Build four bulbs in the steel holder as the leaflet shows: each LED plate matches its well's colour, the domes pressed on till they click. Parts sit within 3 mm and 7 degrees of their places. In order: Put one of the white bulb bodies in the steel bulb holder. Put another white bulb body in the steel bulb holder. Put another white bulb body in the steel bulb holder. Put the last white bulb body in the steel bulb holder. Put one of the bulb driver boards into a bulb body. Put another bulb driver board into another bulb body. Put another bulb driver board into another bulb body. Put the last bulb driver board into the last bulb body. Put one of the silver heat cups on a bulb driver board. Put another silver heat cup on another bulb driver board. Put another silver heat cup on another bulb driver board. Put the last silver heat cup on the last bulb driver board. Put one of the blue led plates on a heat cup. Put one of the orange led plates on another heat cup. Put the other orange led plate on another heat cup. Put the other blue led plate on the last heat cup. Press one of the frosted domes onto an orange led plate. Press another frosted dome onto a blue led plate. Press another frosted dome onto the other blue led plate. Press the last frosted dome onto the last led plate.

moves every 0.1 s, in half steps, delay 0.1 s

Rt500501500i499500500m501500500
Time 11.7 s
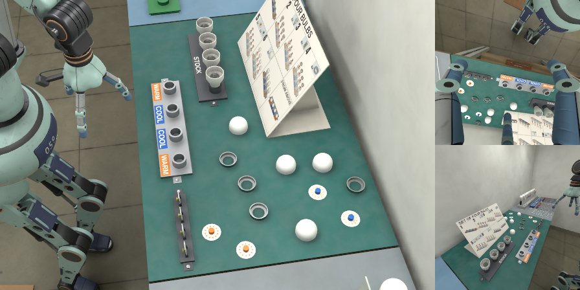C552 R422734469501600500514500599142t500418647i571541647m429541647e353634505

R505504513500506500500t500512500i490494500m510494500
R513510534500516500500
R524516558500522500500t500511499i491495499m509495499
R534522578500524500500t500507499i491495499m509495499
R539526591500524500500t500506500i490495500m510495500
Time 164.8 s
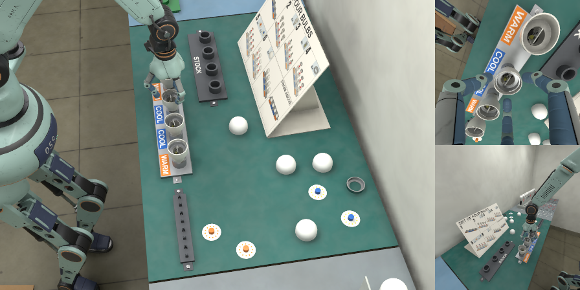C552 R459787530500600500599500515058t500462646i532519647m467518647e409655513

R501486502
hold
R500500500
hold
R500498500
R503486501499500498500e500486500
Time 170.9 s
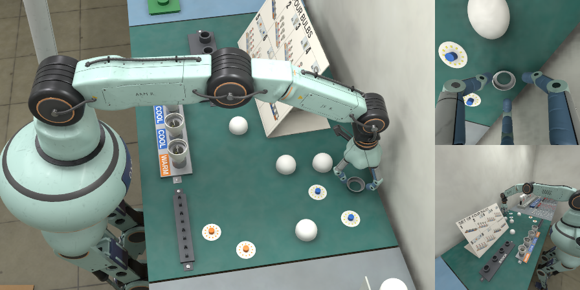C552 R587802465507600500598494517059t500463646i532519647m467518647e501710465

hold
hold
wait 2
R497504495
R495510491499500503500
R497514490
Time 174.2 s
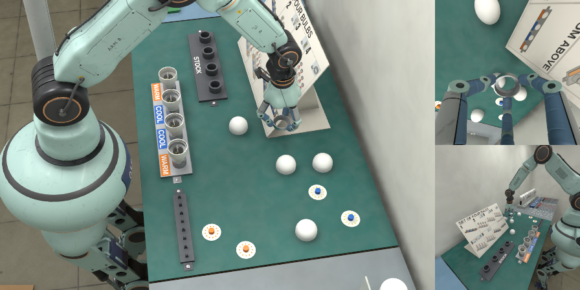C552 R534780498507600500598493516043t500469646i525515646m474514646e475655481

R413486560
R411488561
R409490562
R408490561
R410492560502500503500
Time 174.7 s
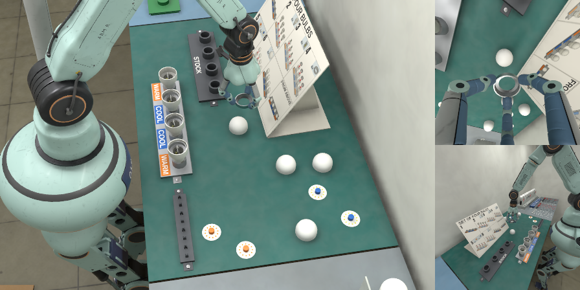C552 R507776517507600499598493516043t500469646i525515646m474514646e459643490

R411494561
R411496561
R409498562
R409500562
R411504561
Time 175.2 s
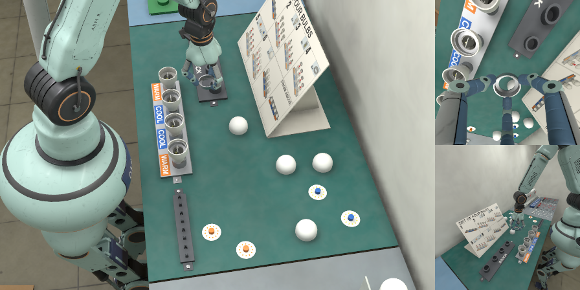C552 R484775532506600500599494516043t500469646i525515646m474514646e449640497

R411508561
R411514561
R413520560
R427526550
R450534534
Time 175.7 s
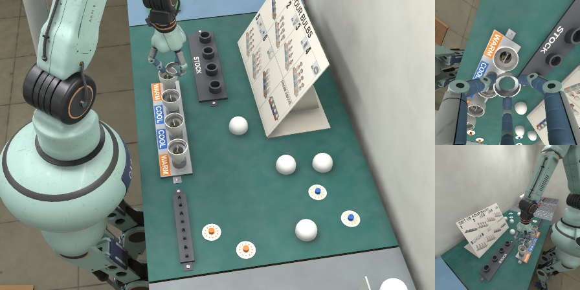C552 R459779549506600500599494516043t500469646i525515646m474514646e439641507

R475530517
R491514505
hold
hold
hold
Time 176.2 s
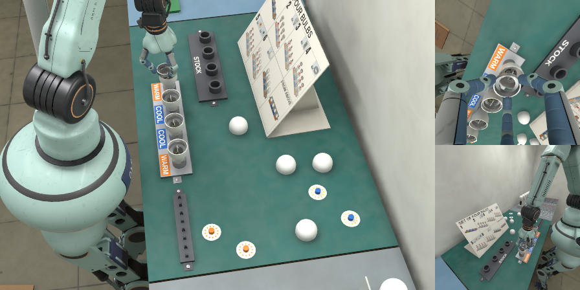C552 R454783552505600500599495516043t500469646i525515646m474514646e438644514

hold
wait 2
R503502505
R506504510t500508498i490493496m511496497
R506506510
R504506507
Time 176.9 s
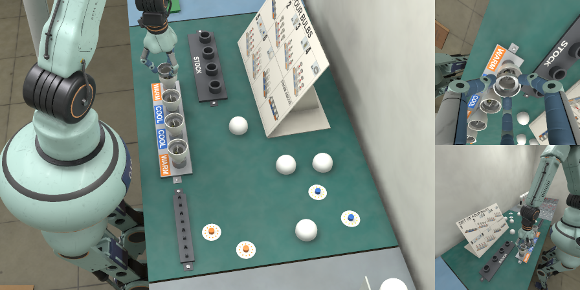C552 R455784553505600500599495516043t500470646i525515646m474515646e438644514

R502506503
R502506503i489494496m509494497
R501510502
R500514500
R500510500
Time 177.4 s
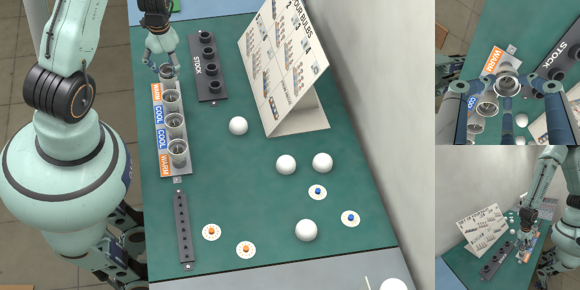C552 R456786554505600500599495516043t500469646i526514646m475515646e439646516

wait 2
Rt500506498i492496497m508496497
Rt500502499i497499499m503499499
Rt500499500i501500500m499501500
Rt500497500i503501500m497502500
Rt500495500i504502500m496502500
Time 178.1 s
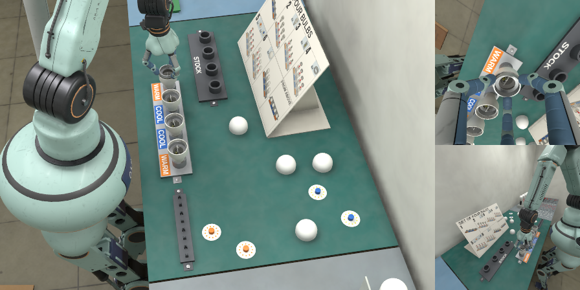C552 R456787554505600500599495516045t500469646i526515646m474515646e440647517

Rt500493500i506504500m494503500
Rt500496500i504503500
Rm497502500
hold
R500490500
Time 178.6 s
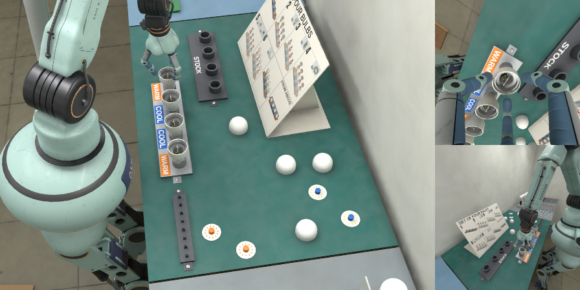C552 R456787554505600500599495516059t500462646i532518646m468518646e440647517

R500480500
R499484498
hold
hold
hold
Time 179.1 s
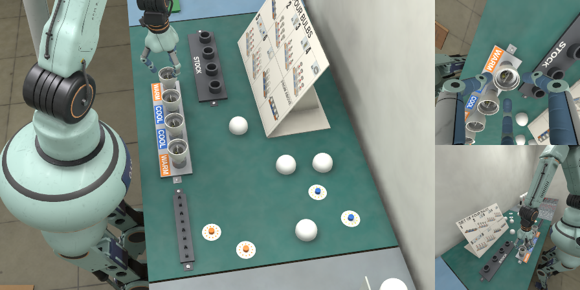C552 R455784554505600500599495516059t500462646i532518646m467519646e439645515

R520498483t500511500i490494500m510494500
R541494462
R558496445t500512500i490494500m510494500
R572500433t500512500i490494500m510494500
R579502426498500501500t500502499i497498499m503498499
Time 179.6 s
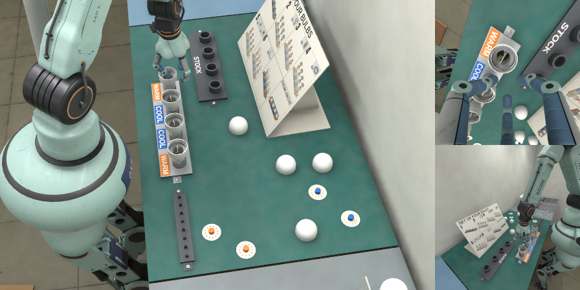C552 R466784545505600501599495516036t500474646i522513646m477513647e443644510

R580504423t500506498i491495497m509495497
R578506424500500500500t500501500i498499500m502499500
R580506423500500500500t500507499i493496498m507496498
R583506424t500509497i490494495m510494495
R581506425498500501500t500499500i500500501m500500501
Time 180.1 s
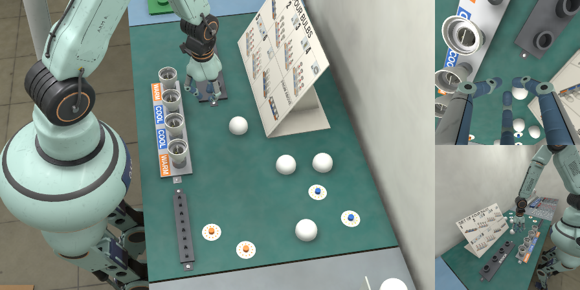C552 R488785524504600501599496516018t500482645i514508645m485508645e455644499

R579508426t500502499i497498499m503498499
R579508426t500495503i506504504m494504504
R579508426t500502500i498499499m502499499
R581508425t500507498i492496496m508496496
R581510425498500501500t500499501i503502501m498501501
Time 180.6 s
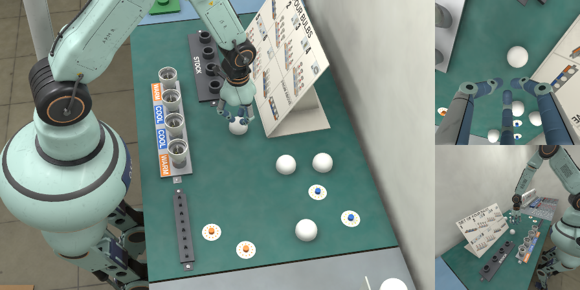C552 R511787503503600501599497516014t500483645i512507645m487507645e467649487

R579510426t500497502i505503503
R579510426
R579510426
R579512426
R579512426498500501500
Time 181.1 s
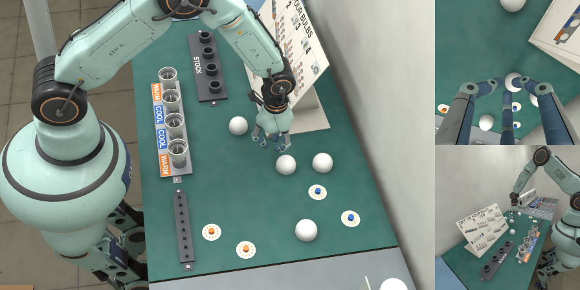C552 R533790482502600500599498516019t500482647i515509647m485508646e478657476

R581512425
R579514426
R579516426
R580516423500500500500
R579516426
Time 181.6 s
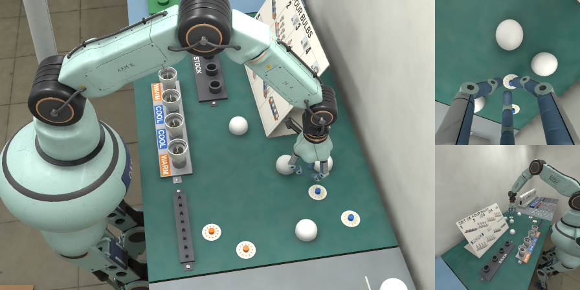C552 R558794459500600500599500517019t500482647i515509647m485509646e491675462

R579518426
R579522426
R575526431
R559526447
R540524465499500498500
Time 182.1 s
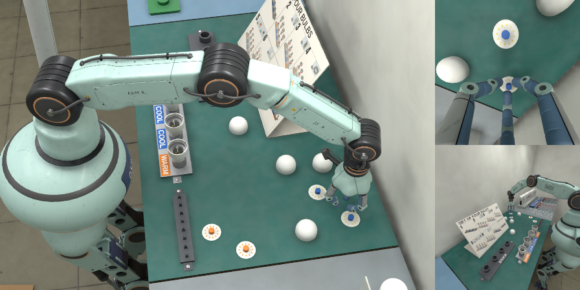C552 R576799441500600501599500517019t500482647i515509647m485509646e498696453

R520514483
R507506496
hold
hold
hold
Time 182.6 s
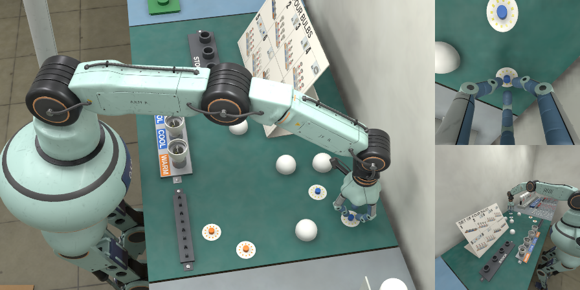C552 R580802438500600500599500517019t500482647i515509647m485509646e500708451

hold
hold
R497512499
R496524498
R497528499499500503500
R500522500
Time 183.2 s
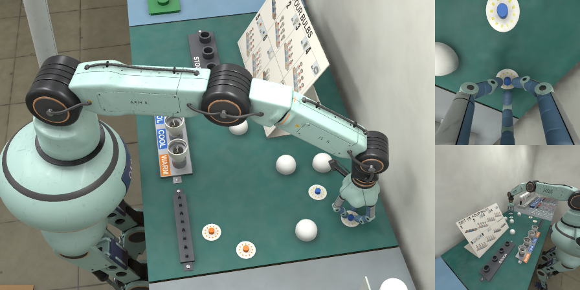C552 R580804438500600500599500517019t500482647i515509647m485509646e500709451

R500514500
R500504500
hold
hold
Rt500505500i496498500m503498500
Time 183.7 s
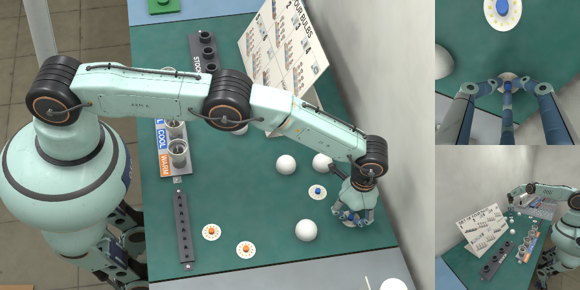C552 R579807438499600500599501517019t500482647i515509646m485509646e500712451

hold
Rt500505500i496497500m504498500
Rt500505500i498499500m504498500
Rt500502499i499499499m501500499
Rt500504497i494496497m505497497
R500500500t500505497i492495496m506496496
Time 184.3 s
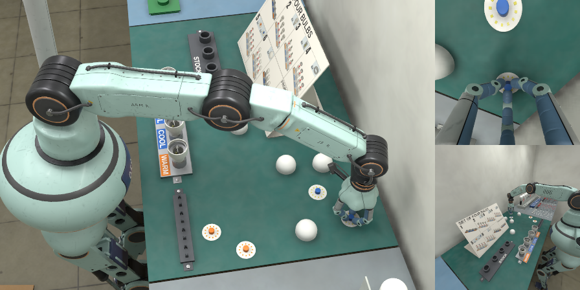C552 R579807438499600500599501517012t500487647i512508647m488507647e500712451

R500480500i493495496
R496458505
R475448524m506497497
R452452544
R437458558500500500500
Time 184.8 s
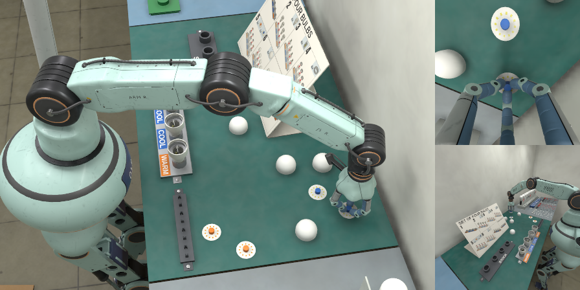C552 R576799441500600500599500517010t500487646i511507646m488507646e499701452

R429464565
R427472566
R427478566
R427480568
R427484568
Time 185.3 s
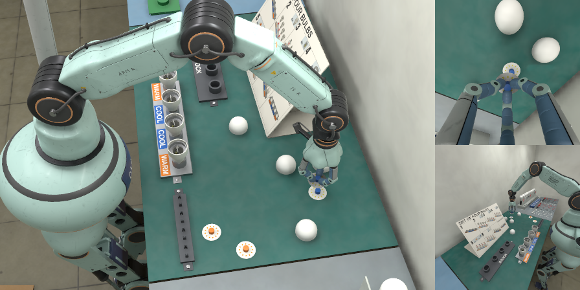C552 R556791459500600499599500516010t500487646i511507646m488507646e490674462

R426488567
R426492567
R429498565
R432506563
R449514548
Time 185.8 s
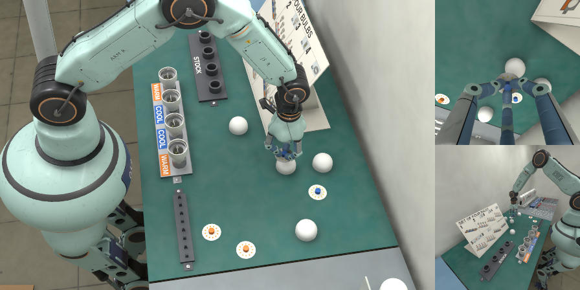C552 R536789478500600499599500516010t500487646i511507646m488507646e481660472

R469520530
R486516513
hold
hold
hold
B495501500
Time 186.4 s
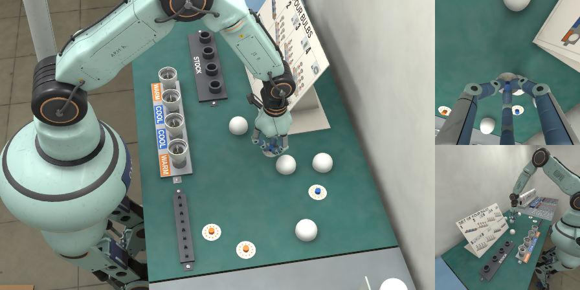C552 R530792483500600500599500516010t500487646i511507646m488507646e480659476

B483503500
B468505500
B458506500
B456506500
B465505500
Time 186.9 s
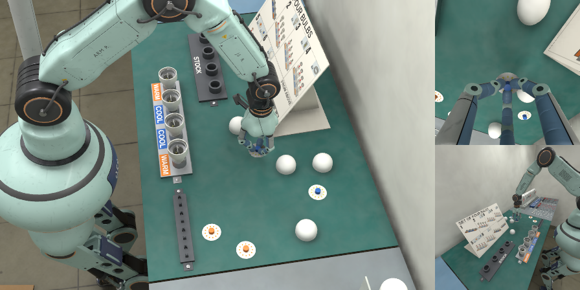C552 R518792483499600500599501516010t500487646i511507646m488507646e468659476

B481503500
hold
hold
hold
R497500499
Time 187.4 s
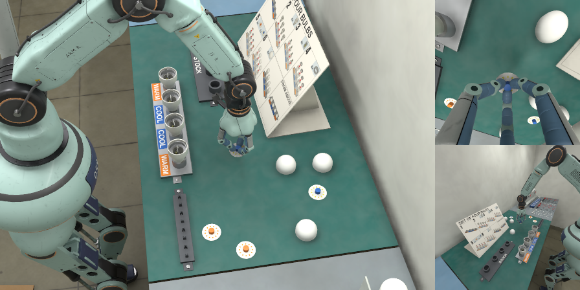C552 R508792483500600500599500516010t500487646i511507646m488507646e457659476

hold
hold
hold
R483494515
R464488533
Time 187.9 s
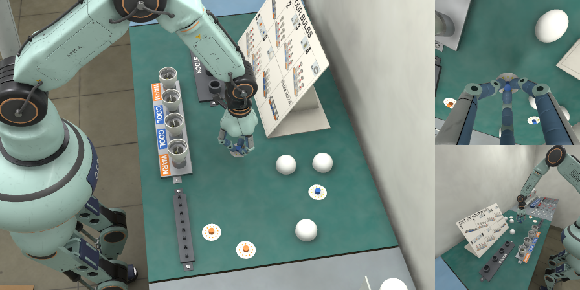C552 R508792483500600500599501516010t500487646i511507646m488507646e458659476

R444480551
R431476564
R427474568
R427476568
R427478568
